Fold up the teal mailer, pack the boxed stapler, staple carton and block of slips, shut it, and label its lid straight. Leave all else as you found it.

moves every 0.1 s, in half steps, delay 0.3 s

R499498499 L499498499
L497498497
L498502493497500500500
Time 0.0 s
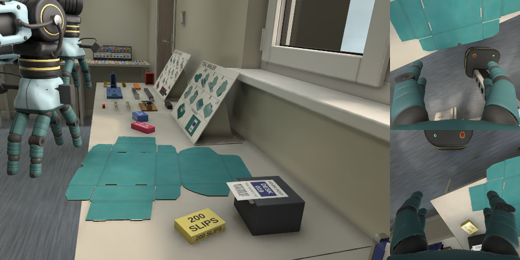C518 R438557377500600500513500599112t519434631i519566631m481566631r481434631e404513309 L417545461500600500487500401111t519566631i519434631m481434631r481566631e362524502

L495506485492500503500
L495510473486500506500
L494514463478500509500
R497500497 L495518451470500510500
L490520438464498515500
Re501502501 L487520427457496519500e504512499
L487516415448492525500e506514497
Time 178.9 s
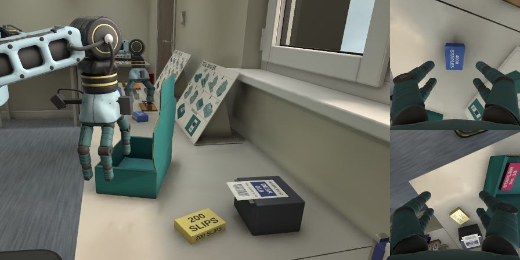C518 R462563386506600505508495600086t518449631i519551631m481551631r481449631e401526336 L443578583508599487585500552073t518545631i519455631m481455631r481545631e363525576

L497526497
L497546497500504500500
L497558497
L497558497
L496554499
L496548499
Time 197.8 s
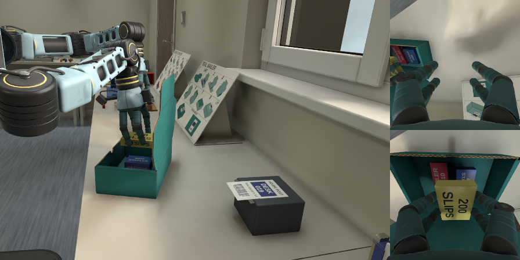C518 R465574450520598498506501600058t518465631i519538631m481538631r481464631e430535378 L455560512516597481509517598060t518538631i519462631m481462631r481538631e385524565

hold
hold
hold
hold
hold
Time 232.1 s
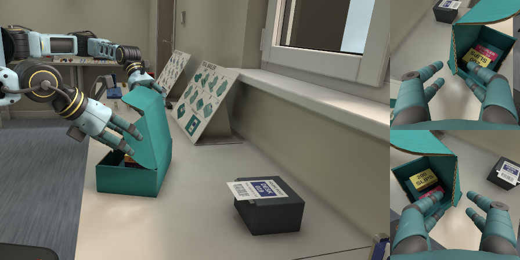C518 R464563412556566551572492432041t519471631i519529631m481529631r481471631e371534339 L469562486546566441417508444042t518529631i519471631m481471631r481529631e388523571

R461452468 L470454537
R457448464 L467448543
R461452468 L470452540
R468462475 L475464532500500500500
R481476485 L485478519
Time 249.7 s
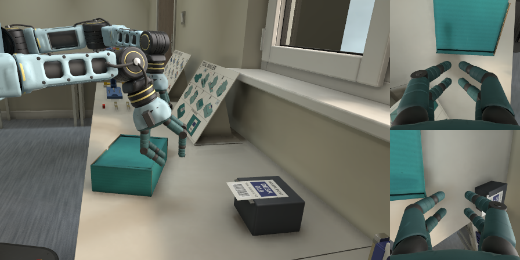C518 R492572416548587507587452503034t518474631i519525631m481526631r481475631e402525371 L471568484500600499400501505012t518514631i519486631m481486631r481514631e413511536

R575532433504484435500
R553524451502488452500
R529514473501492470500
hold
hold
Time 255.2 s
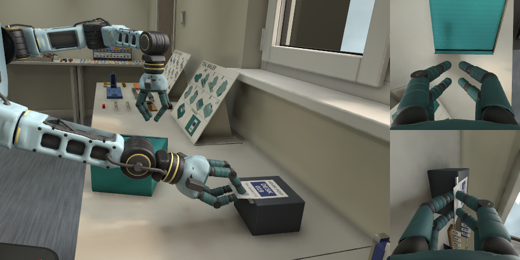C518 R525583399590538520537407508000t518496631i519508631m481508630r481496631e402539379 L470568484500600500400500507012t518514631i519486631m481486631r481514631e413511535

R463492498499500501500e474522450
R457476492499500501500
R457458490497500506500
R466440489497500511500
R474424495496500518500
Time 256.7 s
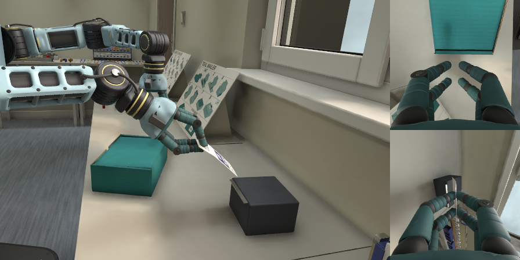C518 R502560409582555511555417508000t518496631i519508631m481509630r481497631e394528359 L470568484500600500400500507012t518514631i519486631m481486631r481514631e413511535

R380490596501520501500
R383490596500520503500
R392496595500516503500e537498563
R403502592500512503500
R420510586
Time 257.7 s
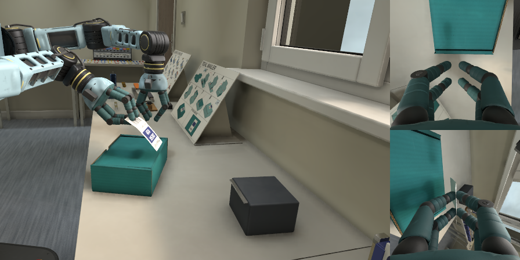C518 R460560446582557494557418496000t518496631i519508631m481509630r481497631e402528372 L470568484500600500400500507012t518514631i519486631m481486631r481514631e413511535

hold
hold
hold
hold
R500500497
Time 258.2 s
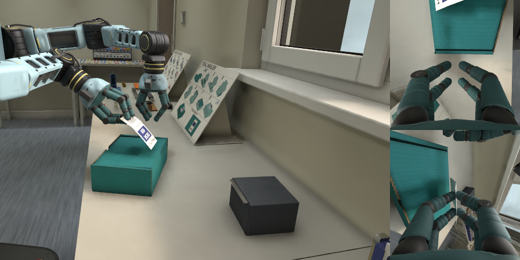C518 R456561450582557494557418496000t518496631i519508631m481509630r481497631e404530378 L470568484500600500400500507012t518514631i519486631m481486631r481514631e413511535

hold
hold
R499498499
R499498499
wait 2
R497504500
R494510500
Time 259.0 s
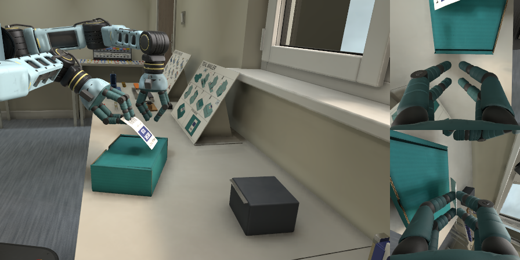C518 R457561450582557494557418496000t518496631i519508631m481509630r481497631e404530378 L470568484500600500400500507012t518514631i519486631m481486631r481514631e413511535

R492518500
R489524500
R486530500
R483534500e499512501
R482534502
R482532502
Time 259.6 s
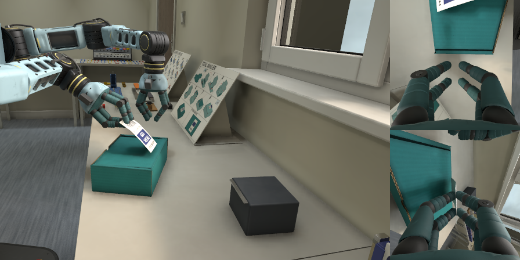C518 R456564450582557494557418496000t518496631i519508631m481509630r481497631e403531378 L470568484500600500400500507012t518514631i519486631m481486631r481514631e413511535

R482532502
R483532500
R483532500
R486532500
R489528500
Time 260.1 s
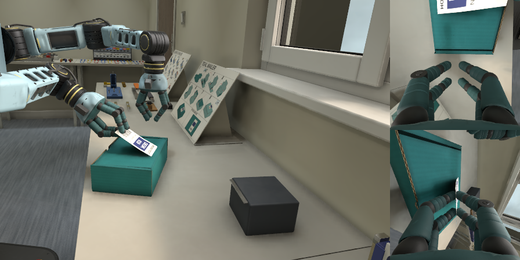C518 R452571451582557494557418496000t518496631i519508631m481509630r481497631e403534378 L470568484500600500400500507012t518514631i519486631m481486631r481514631e413511535

R492520500
R494512500
R496504499
hold
hold
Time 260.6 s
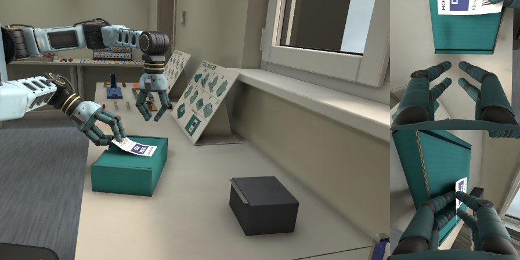C518 R450577451582557494557418496000t518496631i519508631m481509630r481497631e402537378 L470568484500600500400500507012t518514631i519486631m481486631r481514631e413511535

hold
L498502482
L496506460
L494510431
L493514410e516504426
L492516395
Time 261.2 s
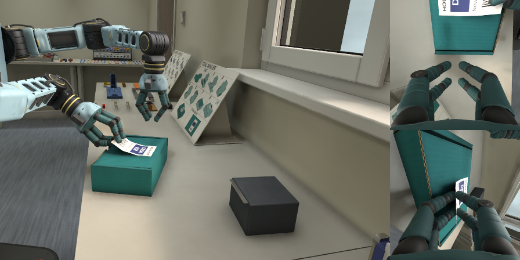C518 R450577451582557494557418496000t518496631i519508631m481509630r481497631e402538378 L470568483500600500400500507012t518514631i519486631m481486631r481514631e413511535

L492518390
L492520395
L493524407
L493528424
L492532439
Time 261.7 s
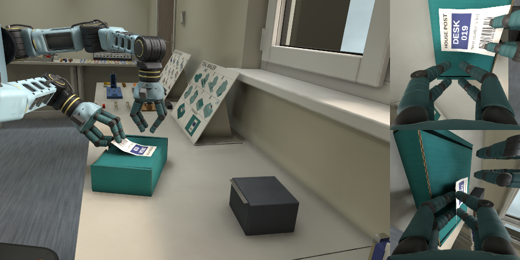C518 R450577450582557494557418496000t518496631i519508631m481509630r481497631e402538378 L469572463500600500400500507012t518514631i519486631m481486631r481514631e416513520

L492532459
L494530475
L494524489
L496518496
hold
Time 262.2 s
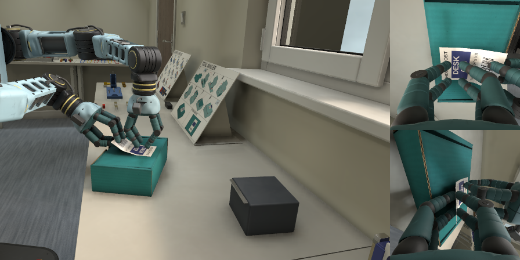C518 R450577450582557494557418496000t518496631i519508631m481509630r481497631e402538378 L468578449500600500400500507012t518514631i519486631m481486631r481514631e416517506

L497510500
Lt500501501r500502501
Lr500503501
Lt500502501
Lm500499500
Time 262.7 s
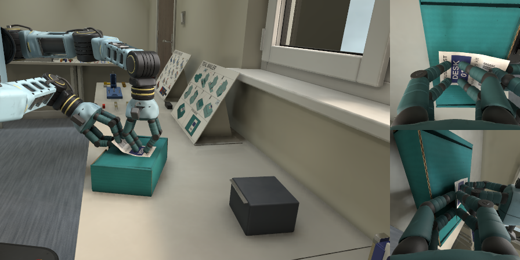C518 R450577450582557494557418496000t518496631i519508631m481508630r481497631e402538378 L468580448500600500400500507011t518514631i519486631m481486631r481513630e416519504

Rt500504498i500493497m500494497r500506497 Lr500504501
Rt501500500i500501500m500499500r500499500 Lt501502501
R499496501t500498500i500502500m500502500r500498500 Lr500504502
Rt500496500i500504500m500505500r500496500 Lt501502501r500504502
Rt500488500i500510500m500511500r500489500 Lr500504502
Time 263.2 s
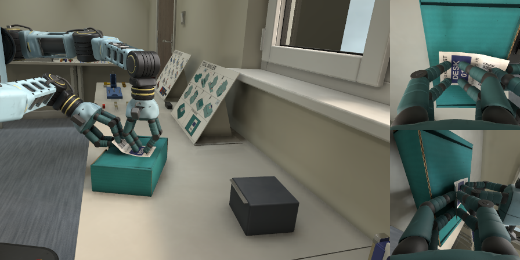C518 R450577450582558494557418496000t518496631i519508632m481509630r481496631e402538378 L468580448500600500400500507012t518514631i519486631m481486631r481513630e416519504

Rt500484499i500511499m500511500r500484499 Lt500503501m500498501
Rt500485499m500506501r500485499 Lr500505502
Rt500490498i500504499m500503500r500488498
Ri500502500 Lm500497501
Rt500501500i500497500m500497500r500505499 L499508501
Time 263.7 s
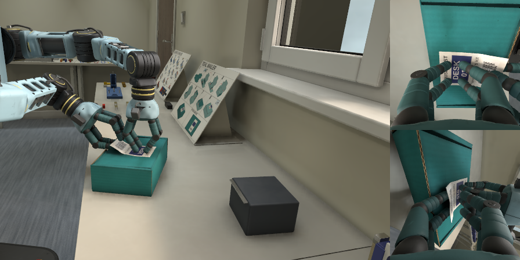C518 R450577450582557494557418496021t518481631i519518631m481519631r481482631e402538378 L468580448500600500400500507012t519514631i519486631m481487631r481514631e416519504

Rt500511498i500487496m500488496r500518496 Li500498501
Rt500519494i500474488m500475488r500529489 Lt500499500m500497501
Rt500519493i500474486m500475486r500528487 Lm500496501r500502501
Rt500505498i500492496m500492496r500511495
Rt500499502i500502502m500502502r500502500 Lm500498501
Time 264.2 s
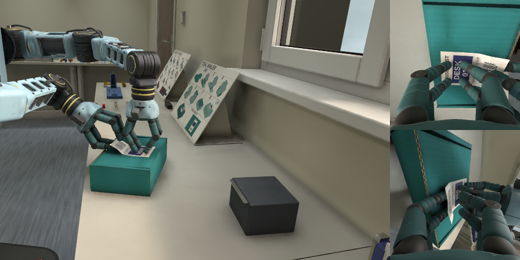C518 R450577450582557494557418496012t518483629i519511629m481511629r481485629e402538378 L468580448500600500400500507014t519516632i519486631m481486631r481516632e416519504

R500498500t500497503i500505504m500505504r500499502 Lt500499500i500500499m500501500r500501501
R501496501t500496503i500506504m500506504r500497502 Li500500499
R503494500t500496502i500507503m500506503 Li500499500m500501500
Rt500496501i500506502m500505502r500497501 Li500500501
R503496500i500505502m500504502 Lm500501500r500499500
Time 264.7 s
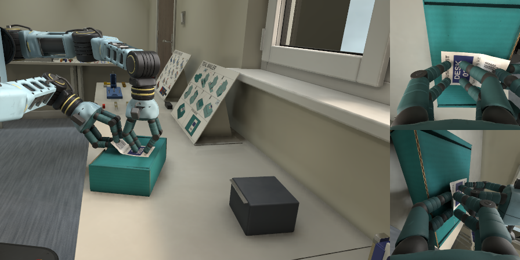C518 R450577450582557494557418496001t518488629i519505627m481506627r481489629e402538378 L468580448500600500400500507013t519515632i519485631m481485631r481516632e416519504

R503496500m500504501r500498501
R503496500t501498501i500503501r500498501
R503496500 Lm500501500r500498500
R503496500r500498500
R503496500t500498500m500501500e501492499 Lm500501500
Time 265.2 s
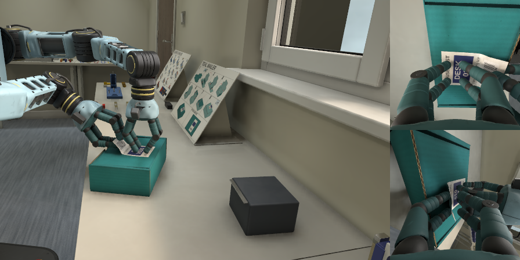C518 R451576450582557494557418496012t518484630i519512630m481513630r481486630e402537378 L468580448500600500400500507013t519515631i519485631m481485631r481516632e416519504

Ri500501500e501492501 Lr500497499
Lm500501500
R501498501i500502501 Lm500501500
Rm500502501 Lt500500499
hold
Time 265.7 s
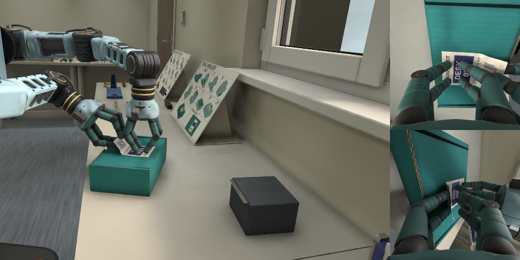C518 R451575450582557494557418496015t519482630i519513630m481514630r481483631e403536378 L468580448500600500400500507012t519514631i519486631m481486631r481514631e416519504

hold
Li500498501m500500501r500501500
hold
R496500501 Lt500501501
R490500502 Lt500502501i500497501
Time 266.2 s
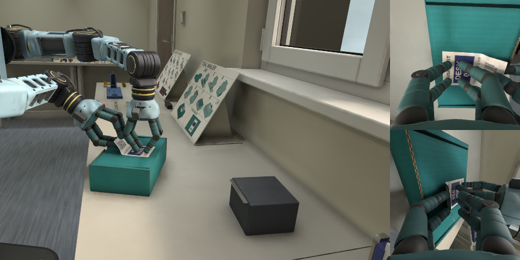C518 R451575450582557494557418496015t519482630i519513630m481513630r481483631e403536378 L468580448501600499400501507010t519514630i519487631m481486631r481513631e416519504

R482502502 Lr500502501
R473502502 Lm500499501r500501500
R465500502t500501500 Lt500499500
R460496501 Lt500499500i500496501
R459486488 Li500495502m500496502
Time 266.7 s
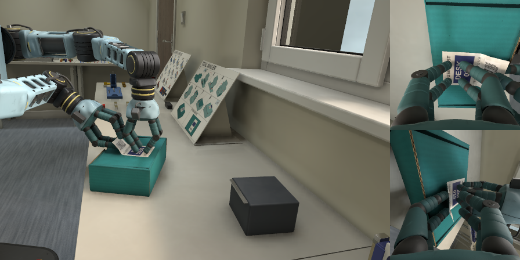C518 R450576450582557494557418496017t519481631i519514631m481515631r481482631e403536378 L468580448501600500400501507012t519515631i519487631m481487631r481514631e416519504

R460478470 Lm500495502
R466468437500500506500e480476437 Li500496501m500494502
R471462409500500511500 Lm500494502
R477460383500502517500 Lt500498500i500497501
R482462366499502521500 Li500501500m500500499r500500501
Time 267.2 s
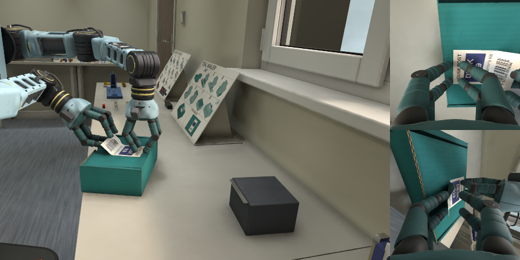C518 R443574448582557495557418496017t519482631i519515631m481515631r481478632e402537376 L468580448500600499400500508012t519515631i519486631m481489631r481515631e416519504

R483462359500504523500e407458374
R486464364500502523500r500501500 Lt499501500i500502499
R486470384500502520500
R490476410499502516500
R495484445 Lt500502500
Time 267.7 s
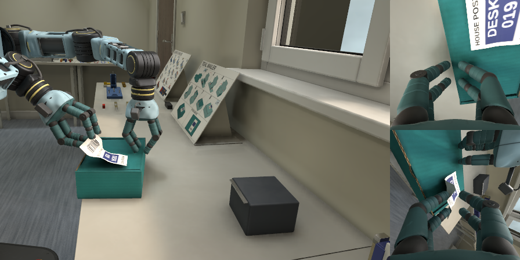C518 R439566424574567495567426495016t518482631i519515631m481515631r481483631e390531353 L468580448500600500400500507012t519513631i519484632m481485631r481514631e416519504

R498492473500500506500 Lt500502501
hold
hold
hold
hold
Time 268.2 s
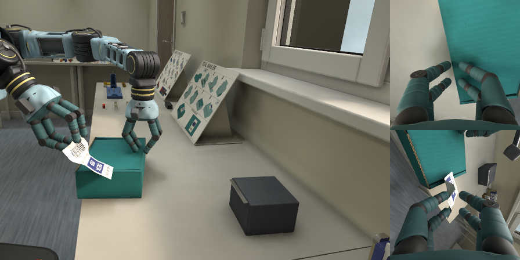C518 R437563409568573495573432495016t518482631i519515631m481515631r481483631e375526340 L468580448500600500400500507012t518514631i519485631m481485631r481514631e416519504

Lr500501501
R500500503 Lt501501500
R501500504
hold
hold
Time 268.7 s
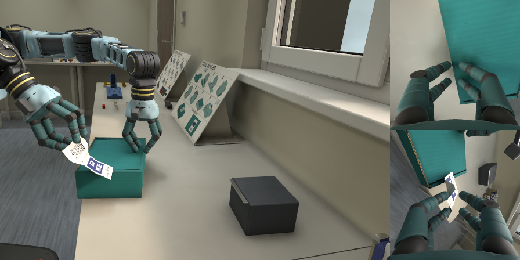C518 R437563409568573495573432495016t518482631i519515631m481515631r481483631e374526339 L468580448500600500400500507012t518514631i519485631m481485631r481514631e416519504

Lt500501501r500501502
hold
hold
R501498501499500496500t500502499i500498499m500498499r500501499
R504494499500500492500t500504499i500496498m500495498r500504499
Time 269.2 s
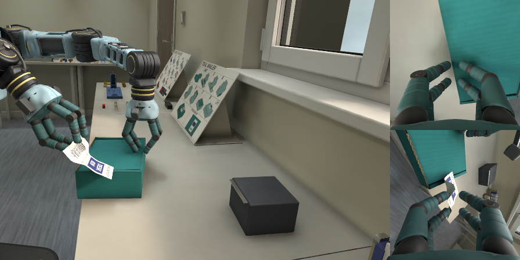C518 R437563409568573495573432495016t518482631i519515631m481515631r481483631e375526340 L468580448500600500400500507013t519515631i519485631m481485631r481514631e416519504

R507488496498500484500t500504499i500495498m500495498r500505499
R510482493500500480500m500496499 L500508503
R513480490498500476500t500502499i500497499 L500506503
R513480490498502476500t500502500m500498500 L500500503
R511482491497500480500t500502500i500498500m500498500 L494490503
